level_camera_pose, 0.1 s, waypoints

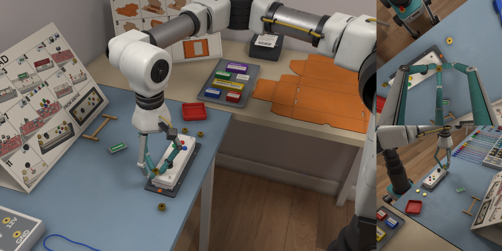R -78 617 601, 0 100 0, -99 0 -11, 16, tips 0 -15 199, 12 7 199, -13 7 199. Base. Camera 1470, 0 62 78, 100 -1 0
R481654400500600500401500489016t500500500i500500500m500500500 B500500500

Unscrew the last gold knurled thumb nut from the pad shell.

R481654400500600500429500570020t500499500i502501500m498501499
